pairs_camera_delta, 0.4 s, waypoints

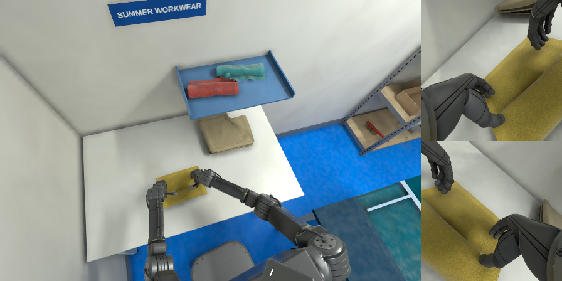R -87 227 1206, -11 65 75, -43 -71 55, 42, tips 13 12 105, 18 67 105, 3 67 105, -10 67 102, -23 69 92. L -243 272 1172, 5 60 80, 23 77 -59, 43, tips 12 -12 105, 18 -67 105, 3 -67 106, -10 -67 102, -23 -69 92. Base. Camera 1214, 6 -47 -88

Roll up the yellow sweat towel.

R: position x=-1 y=-2 z=+2 rotation rx=+1.3 ry=-0.4 rz=-0.2 grip=+1 thumb thumb_x=+0 thumb_y=+0 thumb_z=+0 index index_x=+0 index_y=+0 index_z=+0 middle middle_x=+0 middle_y=+0 middle_z=+0 ring ring_x=-1 ring_y=+0 ring_z=+1 little little_x=+0 little_y=+0 little_z=+0 | L: position x=-1 y=-2 z=+1 rotation rx=+1.3 ry=-0.2 rz=+0.2 grip=-1 thumb thumb_x=+0 thumb_y=+0 thumb_z=-1 index index_x=+0 index_y=-1 index_z=+0 middle middle_x=+0 middle_y=+0 middle_z=+0 ring ring_x=+0 ring_y=+0 ring_z=+0 little little_x=+0 little_y=+1 little_z=+0 | base forward=+0 left=+0 turn_left=+0.0
